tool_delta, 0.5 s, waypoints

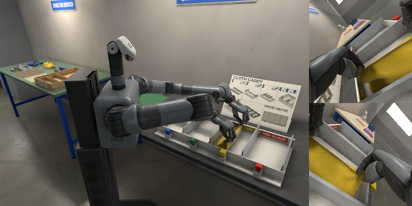R 359 636 886, 11 99 -10, 78 -15 -61, 0, tips 14 53 117, 24 52 123, 6 62 123, -13 55 121. L 483 634 1033, 12 99 -10, -76 15 63, 0, tips 16 -54 118, 24 -57 124, 6 -59 122, -13 -55 121. Base. Camera 728, -2 43 90, 100 4 0

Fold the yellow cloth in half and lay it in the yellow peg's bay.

R500507510496501500500t507515492i499486493m500493497r500500500 L499492510503500500500t505483490i498519491m500502499r500500500 B500500500
